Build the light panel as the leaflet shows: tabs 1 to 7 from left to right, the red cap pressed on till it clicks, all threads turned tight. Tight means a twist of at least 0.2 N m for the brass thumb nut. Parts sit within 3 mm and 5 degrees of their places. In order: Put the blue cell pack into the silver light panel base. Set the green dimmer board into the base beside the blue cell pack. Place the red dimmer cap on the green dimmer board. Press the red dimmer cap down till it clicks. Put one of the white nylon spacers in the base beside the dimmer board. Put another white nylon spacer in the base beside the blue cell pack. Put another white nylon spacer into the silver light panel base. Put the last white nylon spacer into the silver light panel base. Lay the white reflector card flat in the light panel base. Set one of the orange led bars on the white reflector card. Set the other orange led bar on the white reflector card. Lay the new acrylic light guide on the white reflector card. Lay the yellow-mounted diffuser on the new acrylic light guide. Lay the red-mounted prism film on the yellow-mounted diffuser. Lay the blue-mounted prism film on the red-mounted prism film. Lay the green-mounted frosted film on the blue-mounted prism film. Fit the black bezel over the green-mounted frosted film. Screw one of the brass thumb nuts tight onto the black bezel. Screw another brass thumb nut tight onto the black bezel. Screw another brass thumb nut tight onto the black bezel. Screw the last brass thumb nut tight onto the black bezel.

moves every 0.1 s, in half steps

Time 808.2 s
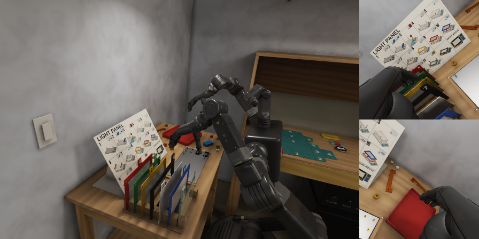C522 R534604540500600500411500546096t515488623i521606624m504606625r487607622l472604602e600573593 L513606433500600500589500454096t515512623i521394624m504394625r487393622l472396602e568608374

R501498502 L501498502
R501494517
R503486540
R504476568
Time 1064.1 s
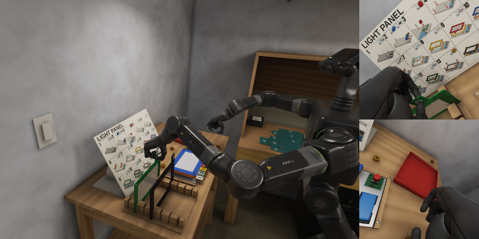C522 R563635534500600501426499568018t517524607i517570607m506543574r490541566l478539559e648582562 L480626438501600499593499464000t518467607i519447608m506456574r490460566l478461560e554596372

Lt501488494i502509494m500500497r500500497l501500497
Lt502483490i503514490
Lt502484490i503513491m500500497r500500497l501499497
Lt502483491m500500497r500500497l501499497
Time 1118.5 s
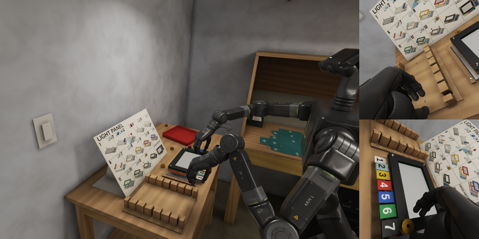C522 R541650501494600497414493449035t512520624i524570625m507570626r490541566l479539559e634596550 L527634417500600500597500476018t515470625i521437625m504436626r487436621l473435609e582633357

R522500473498488499500t504497501e501498502
R510498472500488500500t503501500
R500498471500488500500t503503500
R490498475500486500500t502505499
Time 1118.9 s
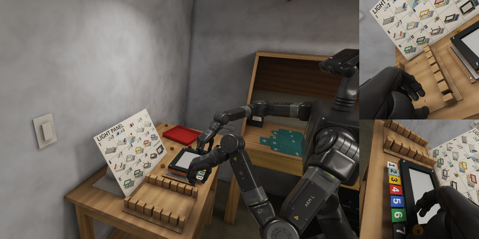C522 R543650496494600497419493442040t515515625i524570625m507570626r490541566l479539559e633596550 L527634417500600500597500476018t515470625i521437625m504436626r487436621l473435609e581633357

R481498478500486500500t501508499
R477498487500486500500t500511499
R473498499500488500500t497513499
R474498511499488502500t494512498
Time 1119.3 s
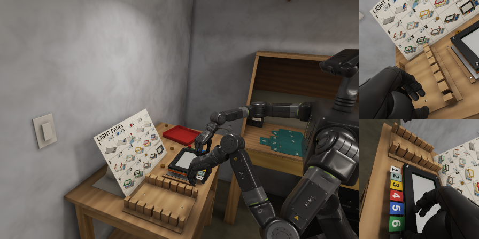C522 R540650493496600496425494435034t522521625i524570625m507570626r490541566l479539559e629597545 L527634417500600500597500476018t515470625i521437625m504436626r487436621l473435609e581633357

R479498523499488502500t492509498
R491500531500486500500t494503499
R504498530500486500500t496500500
R516496525499486502500t500496501
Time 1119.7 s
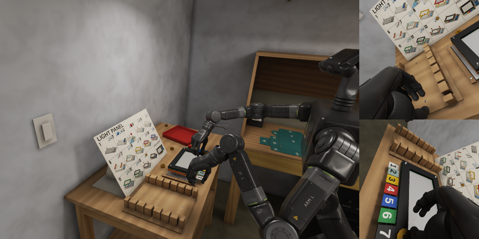C522 R537650498496600495431494428026t513529623i524570625m507570626r490541566l479539559e627598544 L527634417500600500597500476018t515470625i521437625m504436626r487436621l473435609e581633357

R524496519499488502500t501495501
R533500515502488499500
R540502511508488492500t502496501
R542502505511488491500t504496501
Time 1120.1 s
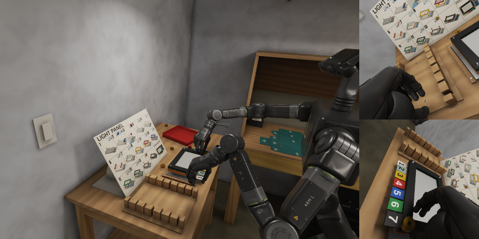C522 R542650501497600497437496423031t513524624i524570625m507570626r490541566l479539559e630598547 L527634417500600500597500476018t515470625i521437625m504436626r487436621l473435609e581633357

R526498503e500484506
R512498501503498497500
Rt500501500
hold
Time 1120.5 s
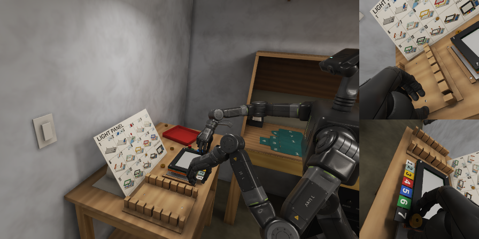C522 R545650501500600500439500421032t516523625i524570625m507570626r490541566l479539559e631596547 L527634417500600500597500476018t515470625i521437625m504436626r487436621l473435609e582633357

Rt499502500i500499500m500498500
Rt499508500i500493500m500494500
R502498501t500505500i500490500
Rt500505500i500495500m500494500
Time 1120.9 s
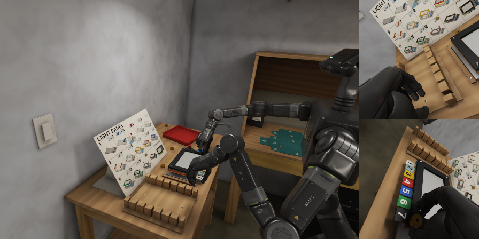C522 R545650501500600500439500421022t515529625i524565626m507565626r490541566l479539559e631596547 L527634417500600500597500476018t515470625i521437625m504436626r487436621l473435609e582633357

Rt500505500i499501500m500494500
Rt501508497i499496498m500496498r500500499
Rt502517494i498490497m499493496r500500497l500500497
Rl501500497
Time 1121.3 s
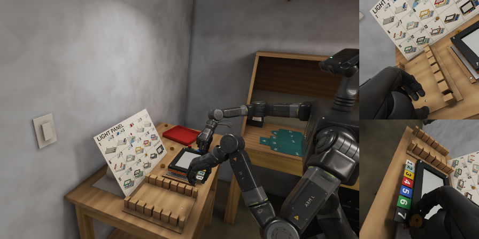C522 R545650501500600500439500421018t515531624i524564625m506563625r490541565l479539559e630596547 L527634417500600500597500476018t515470625i521437625m504436626r487436621l473435609e582633357

Rt501517494i498489497m499492496r500500497
R502496501500512500500m500493497r500500497l501501498
R502496501500528500500l500500498
R504496501500538500500t502517495r500500497l500500498
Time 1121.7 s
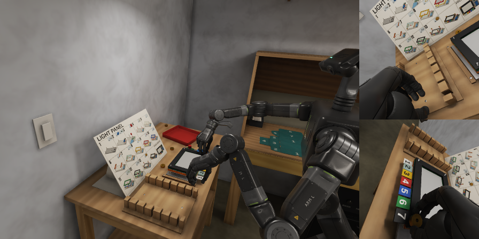C522 R545651501501600500433501426017t514531624i524564625m506562625r490541561l479540555e631596548 L527634417500600500597500476018t515470625i521437625m504436626r487436621l473435609e582633357

R504496501499542502500r500500497l500500498
R504498501499542502500
R504498501500542500500t504517495r500501497l500501498
R502498501500542500500
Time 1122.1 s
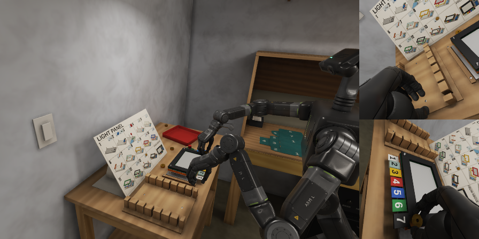C522 R545651501500600500417500444017t513531624i524563625m506563625r490540559l479540553e634594551 L527634417500600500597500476018t515470625i521437625m504436626r487436621l473435609e582633357

R502496501500542500500e501486504
R504498501500542500500t505517494r499501499l500501499
R504498501500542500500
R502498501500542500500
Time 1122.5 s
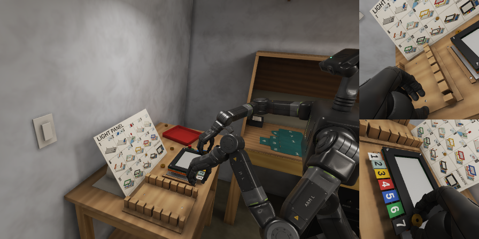C522 R546651501500600500404500472017t513531624i524563625m506563625r490542557l478541552e634593551 L527634417500600500597500476018t515470625i521437625m504436626r487436621l473435609e582633357

R502498499500542500500t505517495r500501499
R502496499500542500500
R502496501500542500500
R502496501500542500500t505519494i498489497m500492497
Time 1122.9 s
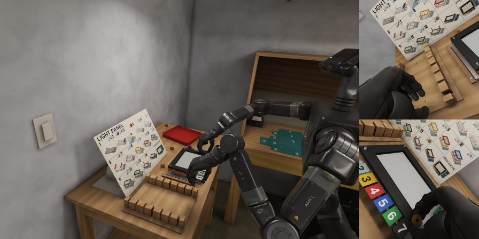C522 R546651501500600500400500500017t513531624i524563625m506563625r490543556l478542551e632594550 L527634417500600500597500476018t515470625i521437625m504436626r487436621l473435609e582633357

R502496499500542500500t506521492i498488496m499491496e483502485
R502496499500542500500t506524491i498487496m499490496
R502496499500542500500t507525490i498486495m499489495
R502496499500548500500
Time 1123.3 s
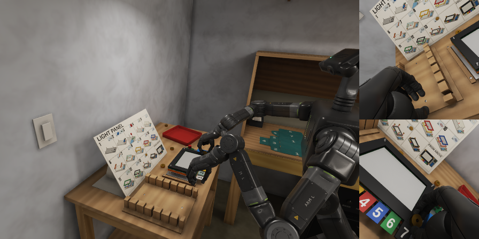C522 R546651501500600500404500528016t513532624i524563625m506562625r490543556l478542551e629595547 L527634417500600500597500476018t515470625i521437625m504436626r487436621l473435609e582633357

R502496499500554500500
R502496499500548500500
R502496499500534500500
R502496501500524500500
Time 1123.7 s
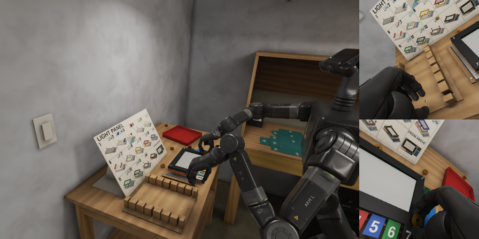C522 R546651501500600500416500555016t512532624i524563625m506562625r490543556l478542551e625597542 L527634417500600500597500476018t515470625i521437625m504436626r487436621l473435609e582633357

R502496501500522500500e484496483
R502496501500522500500
R502496499502522501500t509524491
R502496499500534500500
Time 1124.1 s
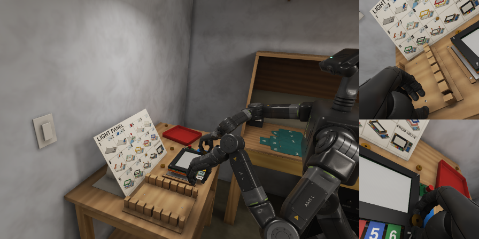C522 R546651501500600500425500567016t512532624i524563625m506562625r490543556l478542551e623597539 L527634417500600500597500476018t515470625i521437625m504436626r487436621l473435609e582633357

R502496499500548500500
R502496499500548500500
R502496499500534500500
R502496499500524500500t510524491m500489496
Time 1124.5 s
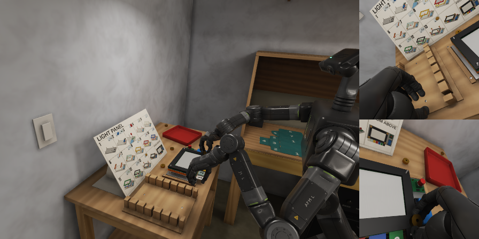C522 R546651501500600500445500583016t512532624i524563625m506562625r490543556l478542551e619599532 L527634417500600500597500476018t515470625i521437625m504436626r487436621l473435609e582633357

R502496501500522500500
R502498499500522500500
R502498499500520500500t509521493i497488496m500491496
R502496499500514500500t504509498i499495499m500496499
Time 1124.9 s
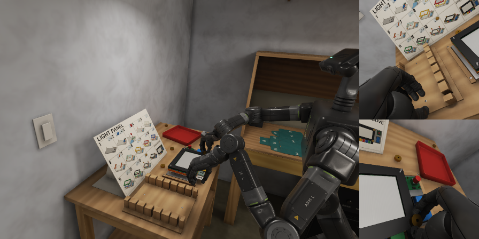C522 R546651500500600500459500591016t512532624i524563625m506563625r490543556l478542551e617600529 L527634417500600500597500476018t515470625i521437625m504436626r487436621l473435609e582633357

R502496501500508500500t500499500i500501500m499500500
R502498501t500499500m500501500e496490499
Rt501498500i500502500m500501500e496492499
Rt501498500i500502500m500502500
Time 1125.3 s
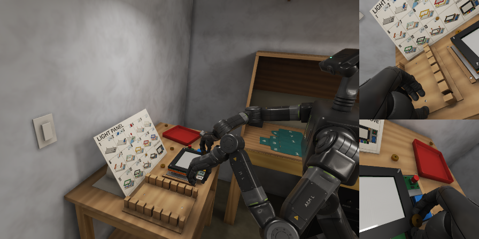C522 R545650500500600501462499592020t511530624i525564626m506565626r490543556l478542551e616599528 L527634417500600500597500476018t515470625i521437625m504436626r487436621l473435609e582633357

R502498501498502499500t501495500i500504500m500504500r500500501
Rt502495500i500505500m500506499r500498503l500498504
R504498501500496500500i499503500m500504500r500498506l500499503
R504498501500460500500t502498501m500501500r500499504l501498506
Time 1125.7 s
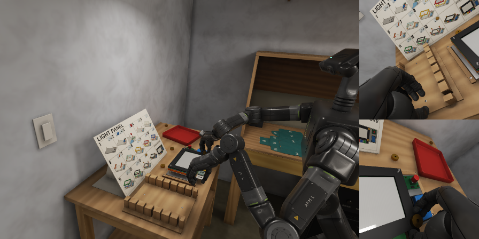C522 R545650500500600500462500592031t513524624i524569626m506570625r490541559l478540554e616599528 L527634417500600500597500476018t515470625i521437625m504436626r487436621l473435609e581633357

R503498503500416500500l501499504
R505498505500386500500t501500500r500500502l501499504e560480589
R507498506500376500500
R505496504500376500500r500500502
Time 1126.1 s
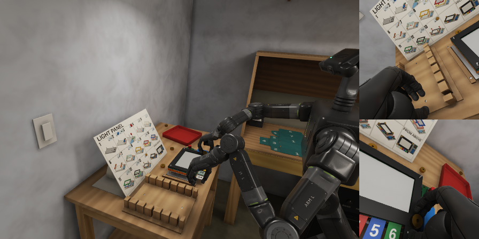C522 R546651501501600500414500550031t514524624i524569626m506570625r490541563l479539559e625596542 L527634417500600500597500476018t515470625i521437625m504436626r487436621l473435609e581633357

R504498501498378499500r500500502l500500501e554470561
R502498501498388501500r500500502e536462543
R501498502498404501500r500500502
R501498502498414501500
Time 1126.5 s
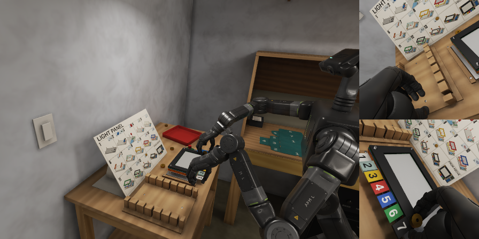C522 R546651501501600501402501478031t514524624i523570626m506570625r490541565l479539560e633591551 L527634417500600500597500476018t515470625i521437625m504436626r487436621l473435609e581633357

R501498502500420500500t501505500m501494500
R499498502499420502500t501510500m501490500
R500498500500420500500t501506499i500496499m500497499l500500499
R502496501498434501500t501515496i499489498m499494497r500500497l500500498
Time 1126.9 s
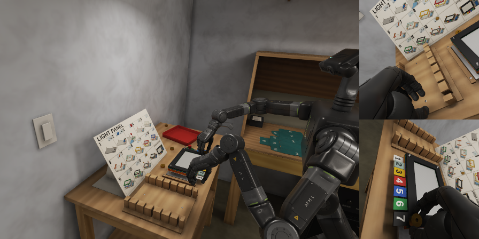C522 R545651501501600501427501432021t516530624i524569625m507564626r490541566l479539559e632592550 L527634417500600500597500476018t515470625i521437625m504436626r487436621l473435609e581633357

R502496499498462501500t502522491i498485496m499490494l501500497
Rt501519493i499489497m500491496r500500497l501501497
Rt500515495i499491498m500494498r500500497
Rl501501498
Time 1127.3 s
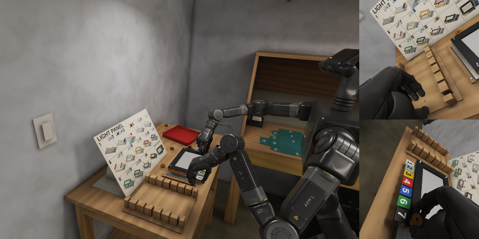C522 R545651501500600500439500421017t516532623i524565625m506562624r490541562l479540556e630594548 L527634417500600500597500476018t515470625i521437625m504436626r487436621l473435609e581633357

R502496499502502501500r500500497l500500498
R502496499502516501500l500500498
R502496499500530500500i499491497r500501497l500500498
R504496499500538500500e514478516
